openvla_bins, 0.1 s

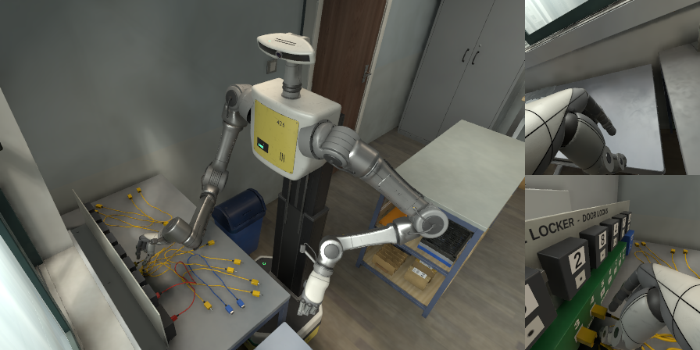R -481 336 1283, -39 89 21, -72 -44 53, 14, tips 15 30 134, 16 72 135, 7 48 70, -11 45 63. L 136 452 1114, -21 74 64, 30 -57 76, 18, tips 15 -27 135, 16 -75 136, 7 -47 80, -11 -43 72. Base. Camera 1146, 4 -79 -61

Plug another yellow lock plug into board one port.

140 129 128 129 117 119 43 128 128 128 128 128 128 128 128 127 128 128 130 128 128 128 128 128 128 44 128 128 128 128 128 128 128 128 128 128 128 128 128 128 128
